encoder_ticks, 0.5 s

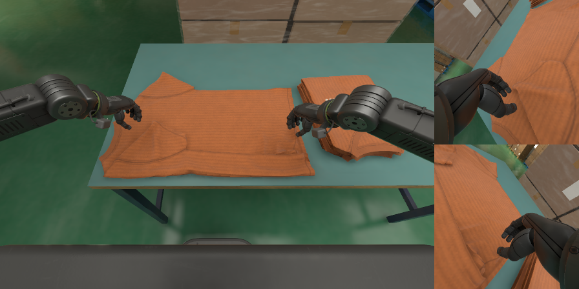R joints 51 73 -63 127 57 -57 34, 452 -231 96, -2 1 -100, 91 41 -1, 19, tips 12 24 104, 18 55 105, 3 55 105, -11 55 102, -23 57 92. L joints 81 74 -95 119 68 -45 23, 480 256 96, -1 0 -100, -87 49 1, 23, tips 12 -21 104, 18 -57 105, 4 -57 105, -11 -58 102, -23 -59 92. Torso joints 690. Base. Head 0 58. Camera 121 0 546, 53 0 -85, 0 -100 0
2631,2876,1337,3496,2694,1402,2432,19,12,24,104,18,55,105,3,55,105,-11,55,102,-23,57,92,2971,2892,972,3399,2823,1537,2308,23,12,-21,104,18,-57,105,4,-57,105,-11,-58,102,-23,-59,92,690,0,0,2048,2048,2709

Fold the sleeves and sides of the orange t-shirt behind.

2668,2782,1353,3346,2651,1337,2497,25,13,20,104,18,58,105,3,58,105,-11,59,102,-23,61,92,2997,2710,976,3152,2822,1512,2379,31,12,-17,104,18,-61,105,4,-61,105,-11,-61,102,-24,-63,92,690,0,0,2048,2048,2708
